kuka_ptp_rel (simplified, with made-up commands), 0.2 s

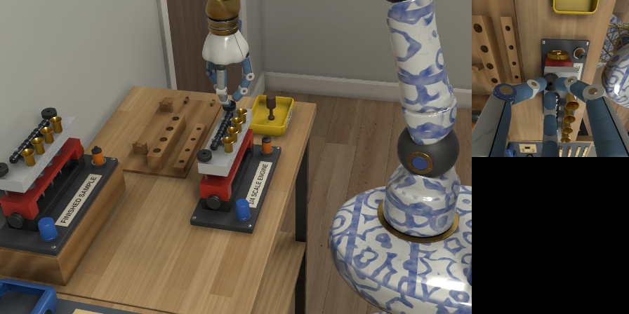R joints 13 8 6 96 -1 76 -159, 461 -56 163, 0 0 -100, -88 47 0, 14, tips 0 -15 147, 13 8 147, -13 7 147. Torso joints 428. Base. Camera 105 1057 872, 24 -77 -60, -96 -26 -5

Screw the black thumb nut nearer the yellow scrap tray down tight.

PTP_REL {A1 0.06, A2 0.32, A3 0.01, A4 1.36, A5 0.03, A6 -1.61, A7 -1.27}
GRIP(13.6)
